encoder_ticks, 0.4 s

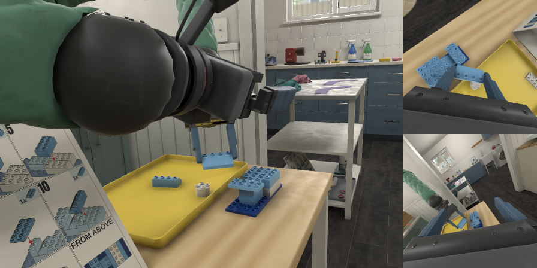R joints 83 68 -98 99 4 35 -86, 826 -322 276, 40 91 -12, 85 -41 -33, 110. L joints 109 17 -136 104 -87 16 10, 751 -84 99, 17 -50 -85, -95 -31 0, 63. Torso joints 721. Base. Camera 851 -748 314, -18 95 -24, 98 17 -7
2992,2822,928,3176,2090,2441,1065,110,3283,2246,503,3234,1055,2231,2167,63,721,0,0,2048

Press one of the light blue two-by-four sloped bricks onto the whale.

2992,2823,929,3176,2091,2442,1064,110,3138,2341,692,3149,1273,2403,1683,53,721,0,0,2048
